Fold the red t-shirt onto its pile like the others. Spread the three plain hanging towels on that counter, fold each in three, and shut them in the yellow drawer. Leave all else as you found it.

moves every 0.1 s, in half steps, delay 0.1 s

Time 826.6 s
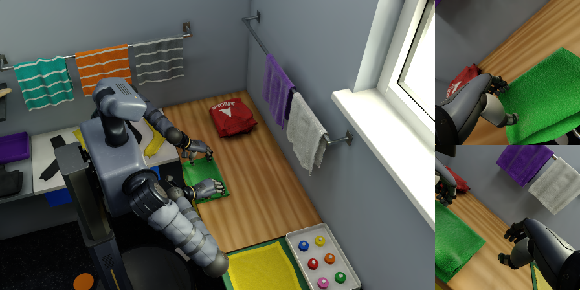C546 R493868532540588526574452547036t515521624i521572625m504573626r487573622l472575609e495845438 L477886590503600501405503468060t515491624i521416625m504416625r488415622l473413609e394822638

R522488493502500497500 L501530498501500503500
R519490494 L502526501499500502500
R511496498 L501514498499500502500
R503498499501500498500
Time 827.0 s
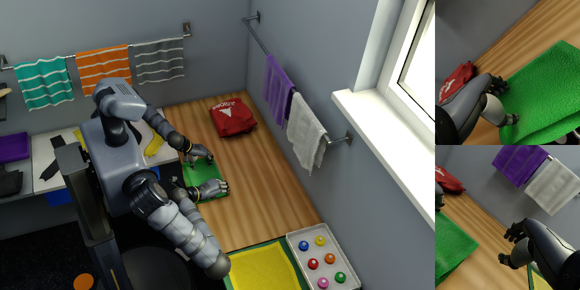C546 R498866531541587527573450547036t515521624i521572625m504572626r487573622l472575609e496842434 L477892590501600500405501468060t515491624i521416625m504416625r488415622l473413609e395825636

R500500500
hold
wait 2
L500502500
L500504500
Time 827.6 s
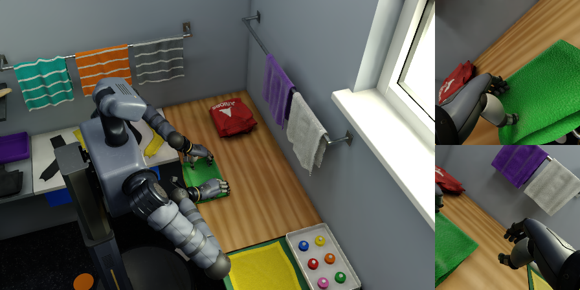C546 R498866531542586527573450546036t515521624i521572625m504572626r487573622l472575609e496842434 L477892590500600501405500468060t515491624i521416625m504416625r488415622l473413609e395825636

L502506501
L501504503
L500502507498502499500
L501502513e497486508
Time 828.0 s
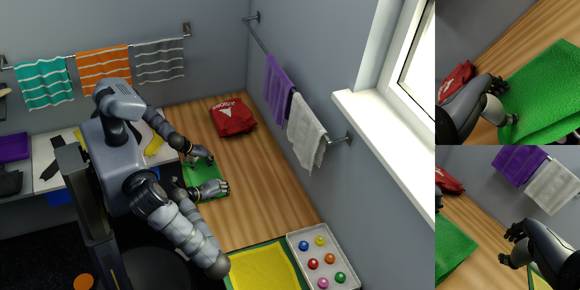C546 R498866531542586527573450546036t515521624i521572625m504572626r487573622l472575609e496842434 L477893590500600501405500468060t515491624i521416625m504416625r488415622l473413609e395826636

L500502522
L499502530
L498500538m500500501
L498500542
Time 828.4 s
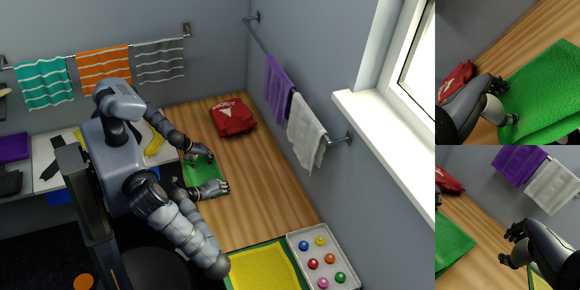C546 R498866531542586527573450546036t515521624i521572625m504572626r487573622l472575609e496842434 L477893595501600500405501469060t515491624i521416625m504416625r488415622l473413609e393822638

L497502544
L498502542
L497502539
L496502534
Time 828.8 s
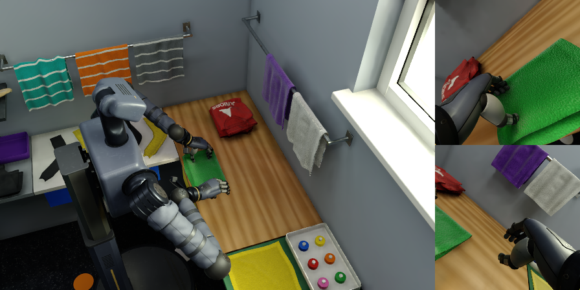C546 R498866531542586528573450546036t515521624i521572625m504572626r487573622l472575609e496842434 L477893604501600500405501469060t515491624i521416625m504416626r488415622l473413609e389818640

L498500521i500500501
L500500507t499499501m499499500
hold
hold
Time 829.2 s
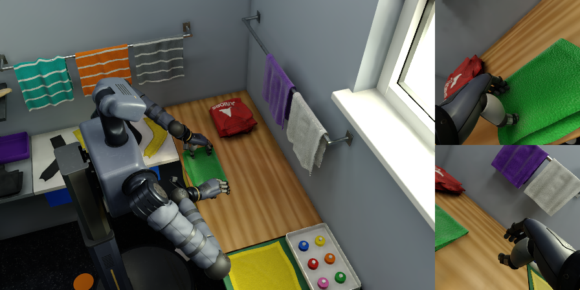C546 R498866531542586527573450546036t515521624i521572625m504572626r487573622l472575609e496842434 L476893608501600500405501469060t515491624i521416626m504416626r488415622l473413609e387816640

L497502512t499499500i500498500m500501500r500503500l500503500
L492502526t500490499i500503499m500503499r500505500l500505500
L488502538t501480497i500508499m500506499r500504500
L488502543t501475496i500512499m500508499r500504500l500503500
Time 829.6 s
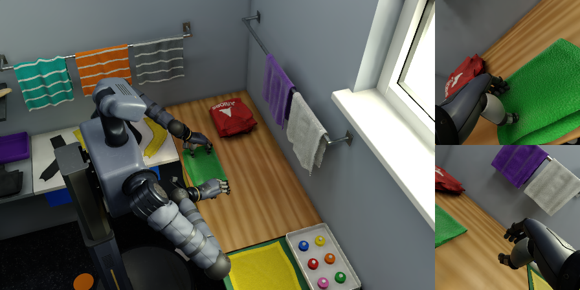C546 R498866531542586528573450546036t515521624i521572625m504572626r487573622l472575609e496842434 L475893611501600500405501469057t515488625i521416626m504417625r488418622l473417609e386815641

L486502546t500485497i500510499m500509499r500507500l500506500
L483500549t500496499i500507499m500508500r500509500l500509500
L482500555501498503500t499502501m500506500r500509500l500509500
L482500558t499504501i500501500r500506500l500506500
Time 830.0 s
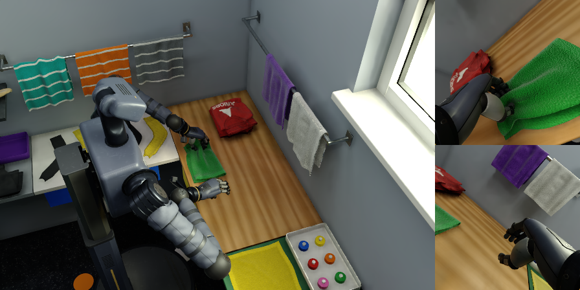C546 R498866531542586527573450546036t515521624i521572625m504572626r487573622l472575609e496842434 L472893621501600500405501469025t516468622i521428625m504427624r488426622l472424609e380811641

L481502560500500500500t499504501r500504500l500504500
L480502561t499504501m500501501r500503500l500503500
L479500563
L479500563t499502501i500499501e489476502
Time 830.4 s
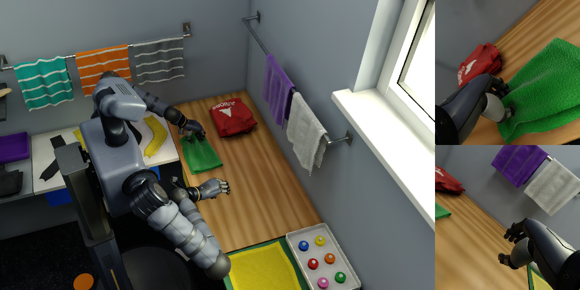C546 R498866531542586527573450546036t515521624i521572625m504572626r487573622l472575609e496842434 L468893634500600500405500468028t516473623i521429624m504430624r488433622l472431609e376806642

L481502560r500501500
L482502558t500501500m500501500r500501500l500501500
L482502555i500501500r500502500
L483502554l500501500
